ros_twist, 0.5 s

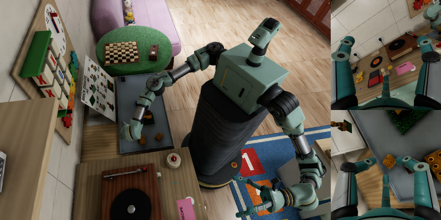R 614 -298 65, -4 -59 -81, 6 81 -59, 52, tips 0 -34 147, 29 17 147, -29 17 146. L 449 379 348, 84 -53 -7, -53 -85 3, 142, tips 0 82 147, 71 -41 147, -71 -41 147. Base. Camera 802 335 1138, -36 -47 -80, -82 57 3

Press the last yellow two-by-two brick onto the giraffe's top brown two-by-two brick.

right_twist: {linear: {x: 0.000, y: -0.022, z: -0.047}, angular: {x: 0.00, y: 0.01, z: 0.00}}
right_gripper: {position: 0.051}
right_thumb: {thumb_x: 0.000, thumb_y: 0.000, thumb_z: 0.000}
right_index: {index_x: 0.000, index_y: 0.000, index_z: 0.000}
right_middle: {middle_x: 0.000, middle_y: 0.000, middle_z: 0.000}
left_twist: {linear: {x: 0.000, y: 0.000, z: 0.000}, angular: {x: 0.00, y: 0.00, z: 0.00}}
left_gripper: {position: 0.142}
left_thumb: {thumb_x: 0.000, thumb_y: 0.000, thumb_z: 0.000}
left_index: {index_x: 0.000, index_y: 0.000, index_z: 0.000}
left_middle: {middle_x: 0.000, middle_y: 0.000, middle_z: 0.000}
cmd_vel: {linear: {x: 0.000, y: 0.000}, angular: {z: 0.000}}
